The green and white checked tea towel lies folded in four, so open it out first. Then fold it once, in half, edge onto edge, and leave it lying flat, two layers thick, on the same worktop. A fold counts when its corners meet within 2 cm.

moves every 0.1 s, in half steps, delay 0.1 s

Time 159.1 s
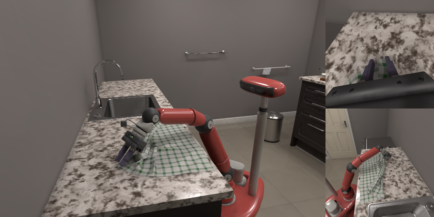C519 R453622432443570456439500579031e553610506

R501510502
R501510502
R501512502
R501498502500500500500
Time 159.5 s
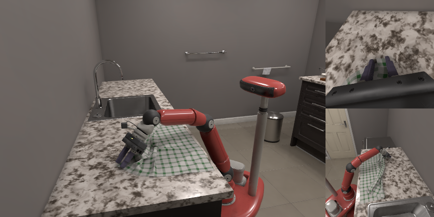C519 R453623432443569456438500579031e554610506

hold
hold
hold
hold
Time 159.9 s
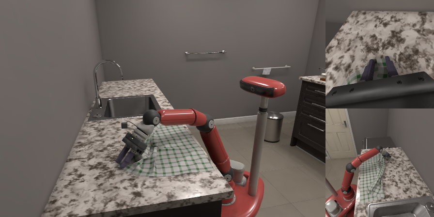C519 R453623432443569456438500579031e554610506

hold
R497500507500500500490
R494500509500500500490
R491500513500500500490
R493500512500500500490
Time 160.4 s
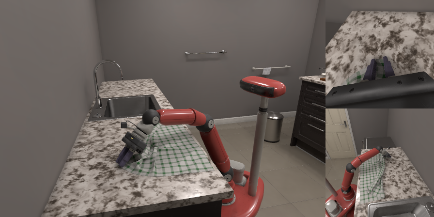C519 R453623433443569456438500579022e554610507

R497498509500500500490
R499498503500500500494
R500498500500500500494
hold
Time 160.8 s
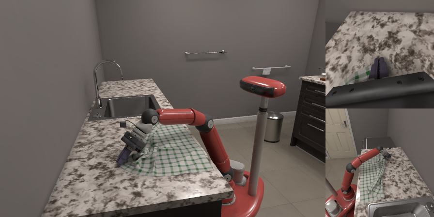C519 R452623434443569456438500579003e553610507

R501500502
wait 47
R501498502
hold
hold
R513478499500496500500
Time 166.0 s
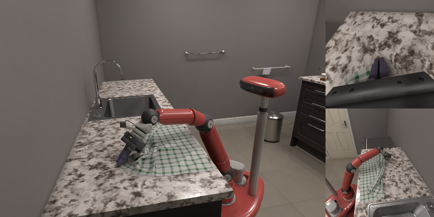C519 R452623434443569456438500579003e553610507

R526458495499490498500
R535450492499490498500
R535454492500490500500
R537454491500490500500
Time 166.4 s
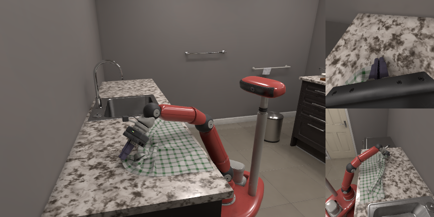C519 R457615433446570452434500575003e554610507

R536456493500492500500
R524472496
hold
hold
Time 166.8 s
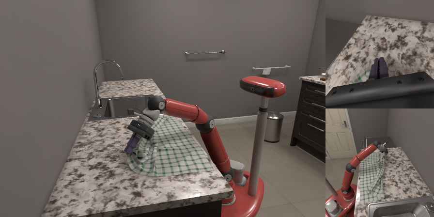C519 R462608432448569450431500572003e555610506

hold
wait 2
R526474493504494509500
R551448484508490516500
R569432477510488522500
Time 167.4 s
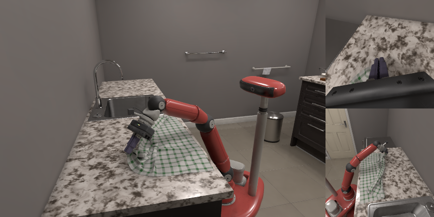C519 R465605430447568450429496570003e558609505

R564436478511488521500
R565440479510486520500
R566444481508484516500
R571448485506482513500
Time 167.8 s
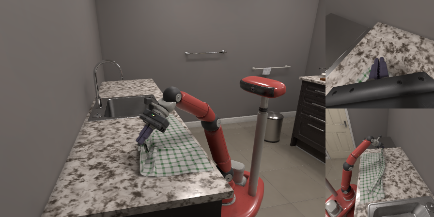C519 R479592426442564450424480562003e564607504

R575452487505480511500
R578454488504478509500
R573458488503480508500
R545474492503488505500
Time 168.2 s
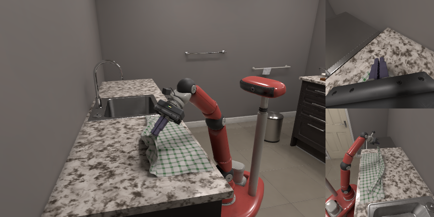C519 R493583423444561444419473551003e569606504

hold
hold
R499498503
hold
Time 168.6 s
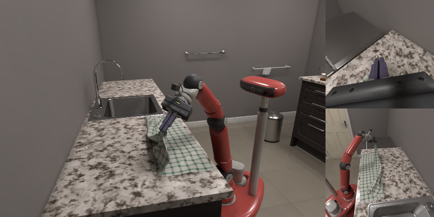C519 R499580422446561442417470547003e570606504

hold
hold
hold
hold
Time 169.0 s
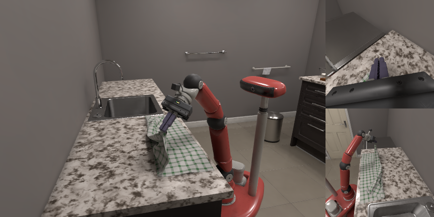C519 R499580422446561442417470547003e570606504

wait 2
R536520496510490494500
R570542491522482486500
R583550489527478483500
R573548491524476482500
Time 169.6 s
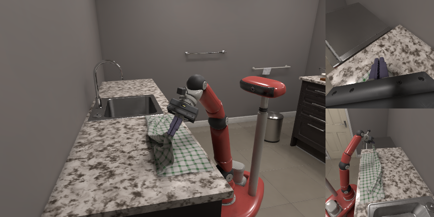C519 R508586420454570445412471537003e571605504

R563548495518474479500
R557550496513474475500
R549550499508474471500
R544550498508472471500
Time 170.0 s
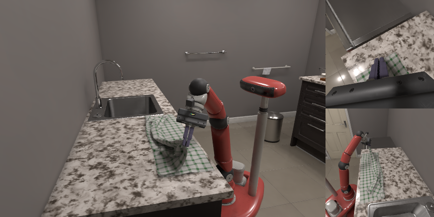C519 R523598418480582447402485514003e573605505

R540550500508472471500
R538550499506474472500
R531552504502478473500
R525552510496484476500
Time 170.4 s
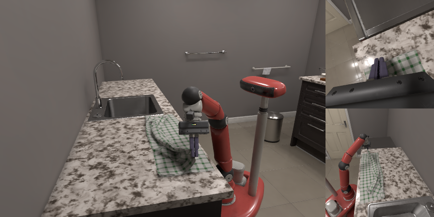C519 R530609418506586449400504495003e572605506

R516556514493490478500
R510554515491494482500
R503536512492498488500
R500514507497500495500
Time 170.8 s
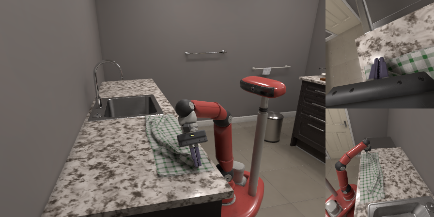C519 R533619420519582446402516489003e578604509

R499500503
hold
hold
hold
hold
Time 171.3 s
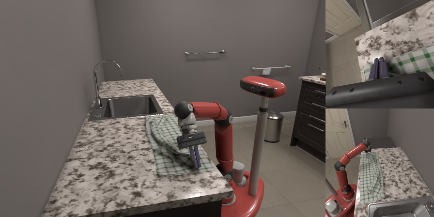C519 R533620420520581445402517490003e579604509

R498498504
hold
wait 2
R499502503
R499504503500500500507
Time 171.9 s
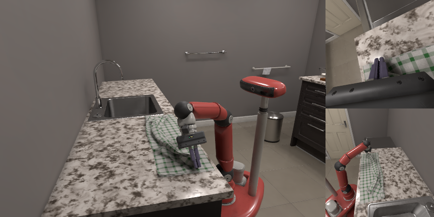C519 R533620420520581445402517490003e579604509

R502502503
R507498503500500500516
R511496502
R512496504500500500508
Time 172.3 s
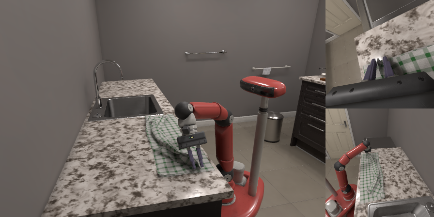C519 R534620420520581445402517490020e580604510

R512498504
R509498503
hold
hold
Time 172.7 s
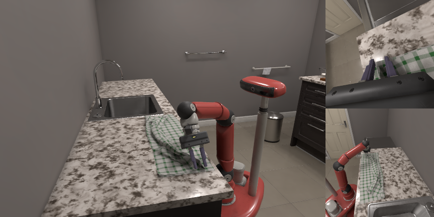C519 R536620421520581445402517490028e582603510

R499498503
hold
R501496502500498500493
R504484500
R512472500501498502483
R524476511503494505500
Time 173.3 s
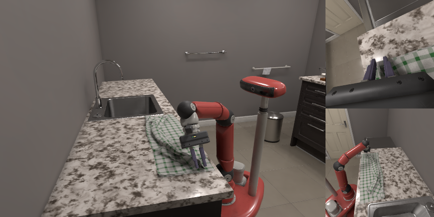C519 R536618420520582446402517489014e581604510

R531488523505490508493
R522504531503492508500
R508516531
R500514522501500502500
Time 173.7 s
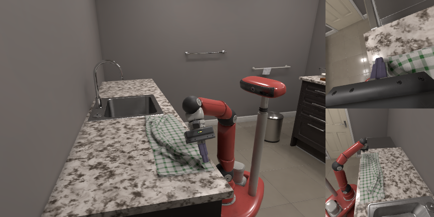C519 R541616424519584449402513484000e585603510

hold
hold
R499498503
hold
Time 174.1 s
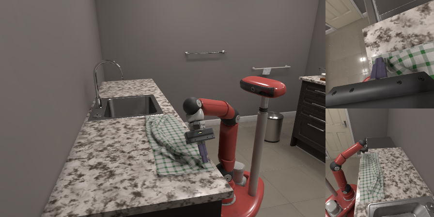C519 R541618426518584449402512484000e588603511

R497502502
R494506499
R493510497
R493510497
R494508499
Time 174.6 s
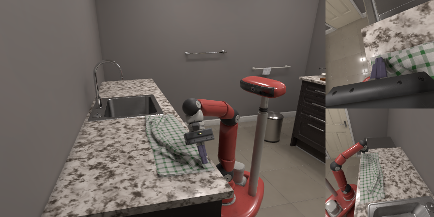C519 R540619426518584449402512484000e588603511

R494508499
R494508499
R494508499
R496508500
